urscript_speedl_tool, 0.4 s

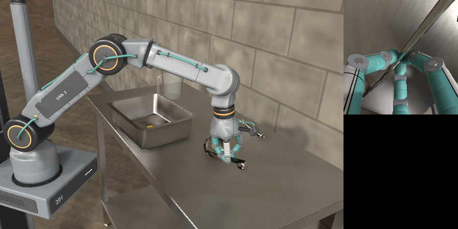R 182 508 828, 16 99 2, -91 15 -39, 0, tips 0 -11 145, 4 1 145, -5 2 145. Camera 604, 1 40 92, 100 -2 0

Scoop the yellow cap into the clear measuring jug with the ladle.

speedl(in_tool([-0.099, -0.109, -0.164, 0.03, -0.13, -0.71]), a=5)
rq_move(182)
set_thumb([0.000, 0.000, 0.000])
set_index([0.000, 0.000, 0.000])
set_middle([0.000, 0.000, 0.000])
